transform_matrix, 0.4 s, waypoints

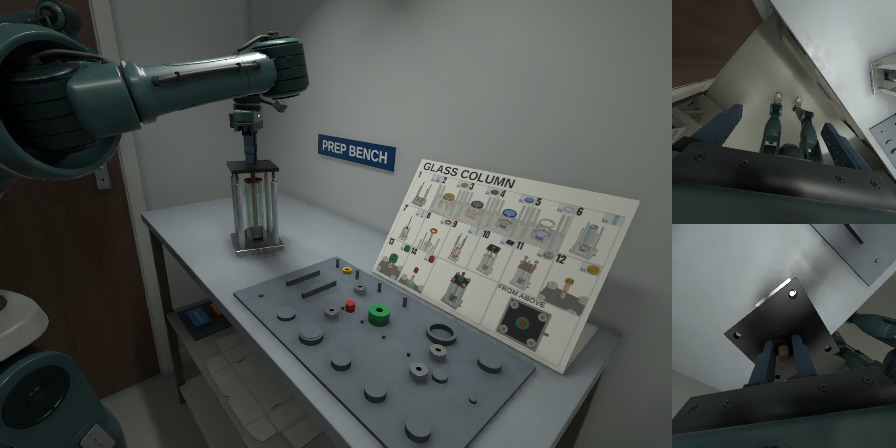R 513 -245 244, 0 0 -100, -97 -25 0, 24. L 393 137 338, 0 0 -100, 0 -100 0, 110. Base. Camera -299 -676 412, 91 22 -36, 25 -97 3
right matrix: 0.245 -0.970 -0.001 0.513 -0.970 -0.245 -0.002 -0.245 0.002 0.001 -1.000 0.244; gripper: 0.024
left matrix: 1.000 0.001 0.000 0.393 0.001 -1.000 0.000 0.137 0.000 0.000 -1.000 0.338; gripper: 0.110
base: 0.000 0.000 0.000

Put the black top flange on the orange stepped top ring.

right matrix: 0.245 -0.970 0.000 0.513 -0.970 -0.245 -0.001 -0.245 0.001 0.001 -1.000 0.237; gripper: 0.000
